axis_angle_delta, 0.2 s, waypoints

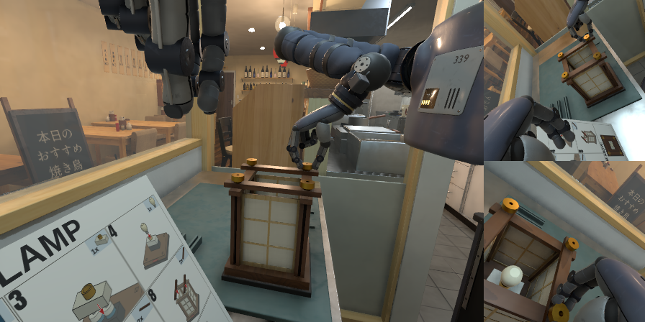R 358 -44 240, 0 0 -100, 94 -35 0, 17, tips 15 29 125, 24 60 126, 6 62 126, -10 42 57, -22 42 51. L 521 370 383, 0 0 -100, 0 100 0, 20, tips 15 -29 124, 24 -65 125, 6 -64 125, -10 -40 66, -21 -39 60. Base. Camera 482 520 380, 4 -97 -24, -100 -5 2

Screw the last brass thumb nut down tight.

right position: -0.1 0.0 0.0; rotation: -0.03 0.02 -1.00 13.7; gripper: 0.3; thumb: 0.2 1.5 -0.4; index: -0.1 -0.6 -0.2; middle: 0.0 -0.9 -0.4; ring: -0.1 0.1 -0.1; little: 0.1 -0.1 0.1
left position: 0.0 -0.1 0.1; rotation: -0.02 0.89 -0.45 0.6; gripper: 2.0; thumb: 0.0 0.0 0.0; index: 0.0 0.0 0.0; middle: 0.0 0.0 0.0; ring: 0.0 0.0 -0.1; little: 0.1 0.0 -0.1
base: 0.1 0.0 0.0
